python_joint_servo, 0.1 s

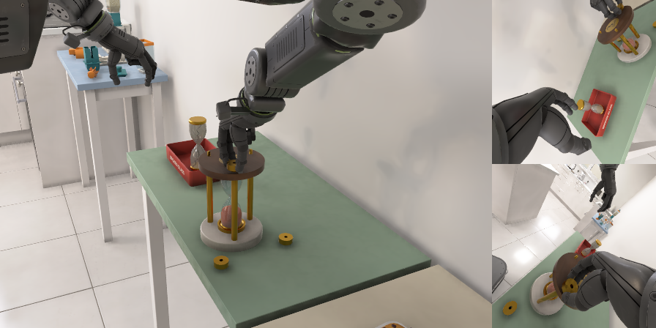R joints 85 54 -122 114 80 -23 -14, 409 -133 174, 0 -1 -100, 29 96 -1, 20, tips 13 23 104, 20 55 105, 5 56 105, -9 34 48, -18 34 43. L joints 67 69 -93 133 30 -55 36, 437 209 245, 20 24 -95, -77 64 0, 50, tips 13 -7 105, 20 -71 106, 5 -70 105, -8 -34 56, -18 -32 50. Torso joints 931. Base. Camera -127 -685 533, 65 63 -42, 70 -71 1
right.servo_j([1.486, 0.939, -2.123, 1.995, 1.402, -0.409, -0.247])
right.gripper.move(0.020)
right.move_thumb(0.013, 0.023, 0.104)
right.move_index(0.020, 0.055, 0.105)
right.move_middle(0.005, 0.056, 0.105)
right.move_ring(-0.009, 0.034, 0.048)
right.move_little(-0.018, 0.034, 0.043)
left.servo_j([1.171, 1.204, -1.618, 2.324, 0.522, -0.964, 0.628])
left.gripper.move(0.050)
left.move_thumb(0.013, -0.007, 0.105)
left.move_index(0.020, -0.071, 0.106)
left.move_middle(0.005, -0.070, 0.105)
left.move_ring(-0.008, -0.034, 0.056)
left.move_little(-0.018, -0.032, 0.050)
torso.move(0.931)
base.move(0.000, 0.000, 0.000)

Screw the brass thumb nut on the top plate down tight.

right.servo_j([1.287, 1.011, -1.918, 2.103, 0.786, -0.558, 0.500])
right.gripper.move(0.005)
right.move_thumb(0.014, 0.038, 0.100)
right.move_index(0.019, 0.048, 0.103)
right.move_middle(0.005, 0.049, 0.103)
left.servo_j([1.170, 1.204, -1.619, 2.324, 0.520, -0.964, 0.629])
left.gripper.move(0.051)
left.move_thumb(0.013, -0.008, 0.105)
left.move_index(0.020, -0.070, 0.105)
